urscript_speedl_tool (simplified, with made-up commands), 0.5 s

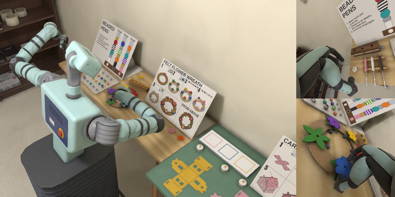R -146 1235 1341, 1 100 4, 10 -4 99, 26, tips 13 12 91, 13 66 92, 5 37 58. L -555 1028 1678, 0 100 0, -23 0 -97, 31, tips 13 -10 91, 13 -69 92, 5 -36 63. Base. Camera 1253, 0 66 75, 100 0 0

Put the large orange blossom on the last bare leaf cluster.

right: speedl(in_tool([0.000, 0.000, 0.000, 0.00, 0.00, 0.00]), a=5)
right: rq_move(158)
right: set_thumb([-0.001, -0.005, 0.000])
right: set_index([0.000, 0.006, 0.000])
right: set_middle([0.000, 0.000, 0.003])
left: speedl(in_tool([0.000, 0.000, 0.000, 0.00, 0.00, 0.00]), a=5)
left: rq_move(158)
left: set_thumb([0.000, 0.000, 0.000])
left: set_index([0.000, 0.000, 0.000])
left: set_middle([0.000, 0.000, 0.000])
set_base([0.000, 0.000, 0.000])
